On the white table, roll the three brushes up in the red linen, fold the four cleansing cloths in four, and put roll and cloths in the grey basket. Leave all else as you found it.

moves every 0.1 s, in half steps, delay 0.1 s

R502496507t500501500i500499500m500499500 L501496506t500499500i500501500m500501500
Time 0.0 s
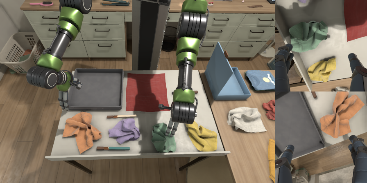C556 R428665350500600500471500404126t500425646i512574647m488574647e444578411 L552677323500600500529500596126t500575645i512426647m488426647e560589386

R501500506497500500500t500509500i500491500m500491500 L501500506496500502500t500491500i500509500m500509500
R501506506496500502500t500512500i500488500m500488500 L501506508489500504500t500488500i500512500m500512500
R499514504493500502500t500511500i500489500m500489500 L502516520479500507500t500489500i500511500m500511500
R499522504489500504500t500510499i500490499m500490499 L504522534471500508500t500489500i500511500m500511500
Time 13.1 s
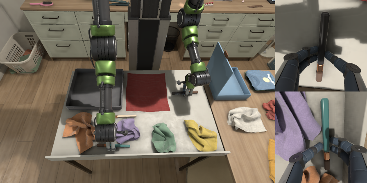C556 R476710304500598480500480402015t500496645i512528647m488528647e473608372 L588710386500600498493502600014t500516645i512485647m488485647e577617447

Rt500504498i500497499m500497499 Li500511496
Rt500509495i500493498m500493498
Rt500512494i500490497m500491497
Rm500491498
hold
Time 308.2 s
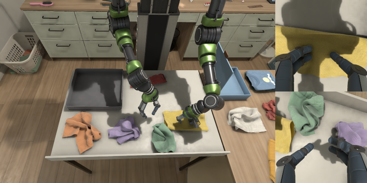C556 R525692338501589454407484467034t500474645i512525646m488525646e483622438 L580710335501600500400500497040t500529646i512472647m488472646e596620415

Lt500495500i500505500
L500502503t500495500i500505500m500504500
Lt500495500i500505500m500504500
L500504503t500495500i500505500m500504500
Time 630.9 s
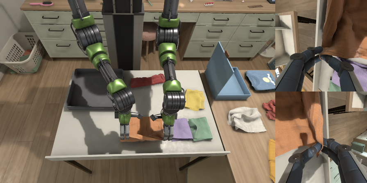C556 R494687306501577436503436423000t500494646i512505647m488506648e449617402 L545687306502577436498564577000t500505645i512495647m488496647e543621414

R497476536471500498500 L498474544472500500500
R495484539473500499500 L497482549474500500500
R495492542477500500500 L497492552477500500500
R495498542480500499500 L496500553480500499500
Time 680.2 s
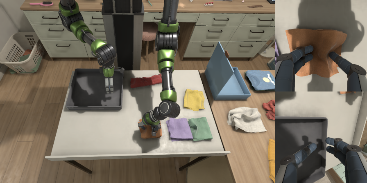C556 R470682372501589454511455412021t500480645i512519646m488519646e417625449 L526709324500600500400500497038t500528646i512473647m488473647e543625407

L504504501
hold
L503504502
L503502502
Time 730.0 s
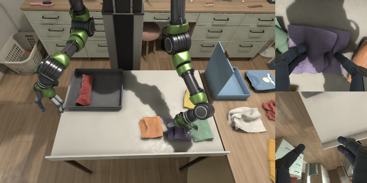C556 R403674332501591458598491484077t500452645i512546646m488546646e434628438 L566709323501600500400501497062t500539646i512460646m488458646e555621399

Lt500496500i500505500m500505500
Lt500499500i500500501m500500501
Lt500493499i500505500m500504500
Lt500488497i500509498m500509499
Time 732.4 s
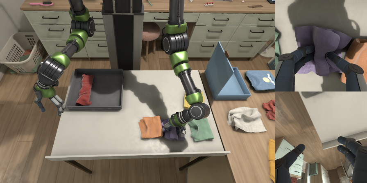C556 R403674332501591458598491484077t500452645i512546646m488546646e434628438 L560709323501600500400501497031t500523646i512476647m488473647e553622400

hold
Lt500503500i500498500m500499500
Lt500515501i500487501m500489501
Lt500527501i500475501m500477501
Lt500528500i500472500m500474500
L500502503t500523498i500475498m500475499
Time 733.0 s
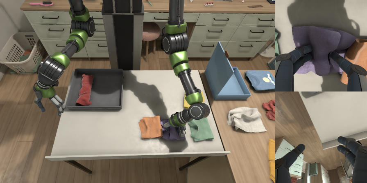C556 R403674332501591458598491484077t500452645i512546646m488546646e434628438 L560709323500600500400500497061t500541647i512462648m488462647e553622400

Li500481497m500481498
Lt500504499i500486498m500486498
Lt500499500i500493499
Li500503501m500496499
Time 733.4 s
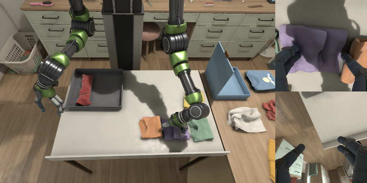C556 R403674332501591458598491484077t500452645i512546646m488546646e434628438 L560709323500600500400500497099t500557645i512441646m488441646e553622401

Li500507501m500500499
L502500501i500507501m500502500
L504502501i500506501m500503501
L506502502i500505501m500505501
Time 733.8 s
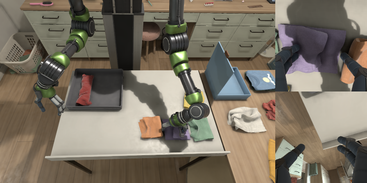C556 R403674332501591458598491484077t500452645i512546646m488546646e434628438 L560709323500600500400500497097t500555645i512443646m488439645e553622401

L506502502i500505501m500506501
L506502502m500505501
L506502502i500504500m500505501
L506502502
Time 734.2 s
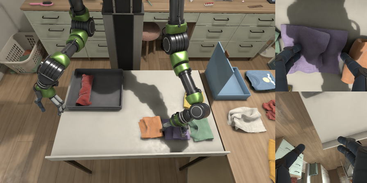C556 R403674332501591458598491484077t500452645i512546646m488546646e434628438 L561709323501600500400501497093t500555645i512447647m488444646e554622400

L506502502m500504501
L506502502i500501501
L506502502i500499501
L506502502
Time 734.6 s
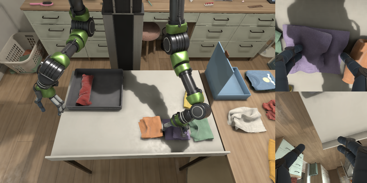C556 R403674332501591458598491484077t500452645i512546646m488546646e434628438 L562709323501600500400501497090t500555645i512450647m488447647e554622400

L508502503i500497500
L508502503
L508502503i500496500
L508502503i500496500m500499500
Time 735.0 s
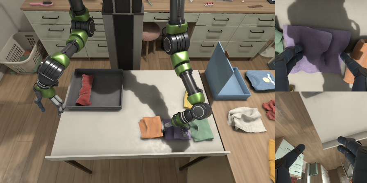C556 R403674332501591458598491484077t500452645i512546646m488546646e434628438 L563709323501600500400501497089t500555645i512449647m488448647e554621400

L508502503i500496499m500498500
Li500496499
Lm500497500
L503502502
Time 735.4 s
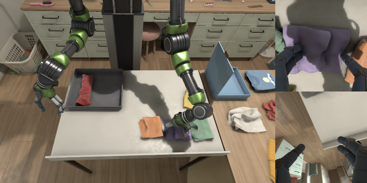C556 R403674332501591458598491484077t500452645i512546646m488546646e434628438 L564709323501600500400501497091t500555645i512445646m488448647e555621399

Li500500501m500497500
Li500501500m500497500
Lm500497500
Li500502500m500496500
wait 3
L500492503
L500484503
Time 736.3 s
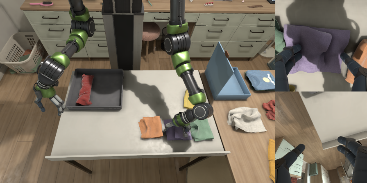C556 R403674332501591458598491484077t500452645i512546646m488546646e434628438 L564709323501600500400501497092t500555645i512446647m488446647e555621399

L500476503
L500474503m500501500
L500480503
Lm500502500
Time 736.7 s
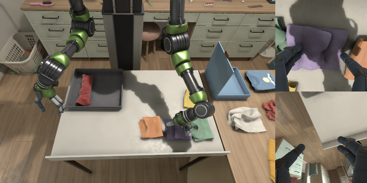C556 R403674332501591458598491484077t500452645i512546646m488546646e434628438 L564706323500600500400500497093t500555645i512446647m488444647e554622401

hold
hold
hold
L502496501t500491500i500508500m500508500
L504492501t500487500i500512500m500512500
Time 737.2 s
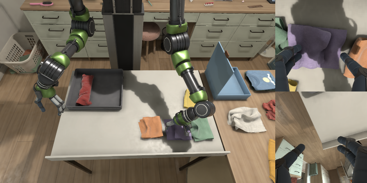C556 R403674332501591458598491484077t500452645i512546646m488546646e434628438 L564705323500600500400500497089t500554645i512448647m488447647e554622401

L509488502t500488500i500512500m500512500
L512488502t500488500i500512500m500512500
L514488501t500488500i500512500m500512500
L517490501t500488500i500512500m500512500
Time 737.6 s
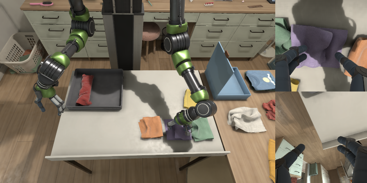C556 R403674332501591458598491484077t500452645i512546646m488546646e434628438 L566704323500600500400500497062t500540645i512461647m488460647e555622401

L519492502t500497500i500503500m500503500
L519494502t500495499i500504499m500504499
L519498502t500497500i500504500m500504500
L519500502t500496500i500505500m500505500
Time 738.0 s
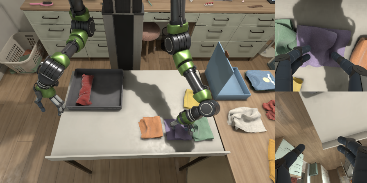C556 R403674332501591458598491484077t500452645i512546646m488546646e434628438 L569703323500600500400500497045t500531645i512469646m488469646e556622401

L519504502t500500501i500501500m500501500
L518506504t500494499i500504499m500504499
L518508504t500499500i500501500m500502500
L515508504t500495499i500504500m500504500
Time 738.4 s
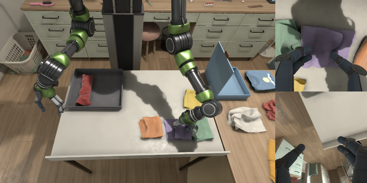C556 R403674332501591458598491484077t500452645i512546646m488546646e434628438 L572704323500600500400500497038t500528645i512472646m488472646e557621400

L510506503t500501501i500500501m500501501
L508504503
Li500499500m500499500
Lt500501500
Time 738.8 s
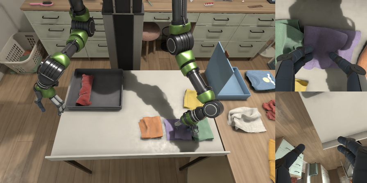C556 R403674332501591458598491484077t500452645i512546646m488546646e434628438 L574705323500600500400500497037t500527646i512473647m488473647e558621399

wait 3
L499500502
L499506502
L499510502
L499518502
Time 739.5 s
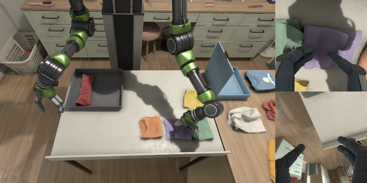C556 R403674332501591458598491484077t500452645i512546646m488546646e434628438 L574706323500600500400500497038t500528646i512473646m488473647e558620398

L499522502
L499524502
L499522502
L500518503
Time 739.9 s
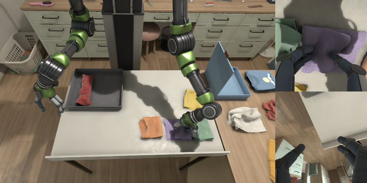C556 R403674332501591458598491484077t500452645i512546646m488546646e434628438 L574709323500600500400500497038t500528646i512473646m488473646e559619397

L499516504
L499512504
L500506503
Lm500500501
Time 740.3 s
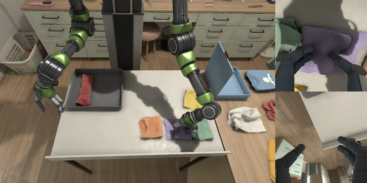C556 R403674333502591458598491484077t500452645i512546646m488546646e434628438 L574709323500600500400500497038t500528645i512473646m488473646e559619396

L500504503i500499501
hold
hold
hold
hold
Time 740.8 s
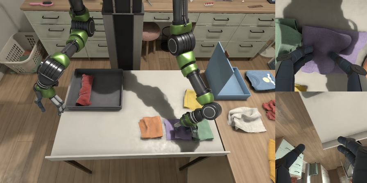C556 R403674332501591458598491484077t500452645i512546646m488546646e434628438 L574709323500600500400500497038t500528645i512474646m488473646e559619397

Lt500496500i500504500m500504500
Lt500495500i500505500
Lm500505500
L498504503t500495500i500505500m500504500
Lt500495500i500505500m500504500
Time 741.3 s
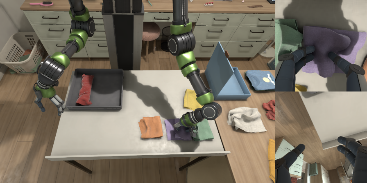C556 R403674332501591458598491484077t500452645i512546646m488546646e434628438 L574709323500600500400500497030t500524646i512477646m488477646e559619396

Lt500495500i500505500m500504500
Lt500495500i500505500m500505500
L499504504t500495500i500505500
Lt500495500i500505500m500505500
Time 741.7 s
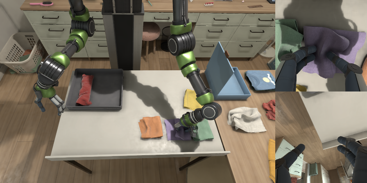C556 R403674332501591458598491484077t500452645i512546646m488546646e434628438 L574709323500600500400500497022t500520646i512481647m488479647e559619397

Lt500494500i500505500m500505500
Lt500494500i500506500m500505500
Lt500494500i500506500m500505500
Lt500494500i500507500m500505500
